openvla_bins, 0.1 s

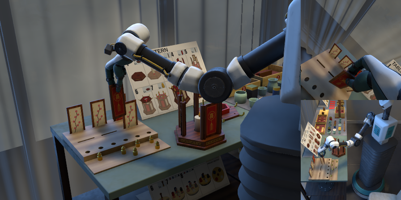R -123 -43 1242, 4 93 35, -70 -23 67, 2, tips 15 38 124, 24 55 126, 6 55 126, -10 41 61, -22 41 55. Base. Camera 611, -5 -93 -36

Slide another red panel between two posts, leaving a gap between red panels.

137 117 119 127 115 124 0 128 128 128 128 128 128 128 128 128 128 128 128 128 128 128 128 128 128
